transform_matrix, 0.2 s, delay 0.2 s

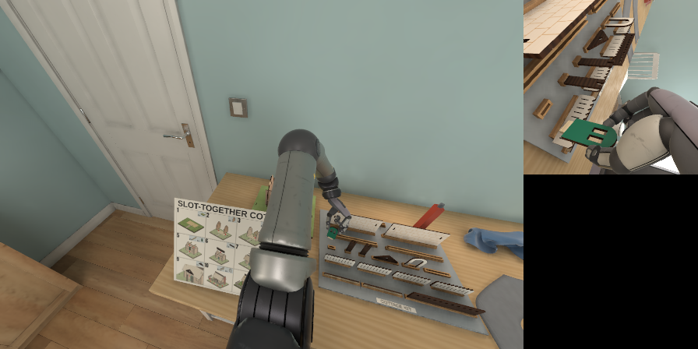R -85 -494 121, 18 56 -81, -95 31 0, 15, tips 13 20 104, 12 57 105, 6 38 53, -8 35 48. Base. Head -75 40. Camera 72 -85 676, 20 -74 -64, -96 -27 0
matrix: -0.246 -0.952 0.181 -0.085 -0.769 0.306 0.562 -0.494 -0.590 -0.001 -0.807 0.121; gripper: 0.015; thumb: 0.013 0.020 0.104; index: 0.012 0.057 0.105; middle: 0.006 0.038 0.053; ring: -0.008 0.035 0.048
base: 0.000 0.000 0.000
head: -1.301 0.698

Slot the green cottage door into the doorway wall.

matrix: -0.492 -0.788 0.370 -0.060 -0.634 0.616 0.469 -0.504 -0.597 -0.004 -0.802 0.138; gripper: 0.001; thumb: 0.014 0.037 0.099; index: 0.015 0.041 0.100; ring: -0.008 0.036 0.047
head: -1.299 0.699
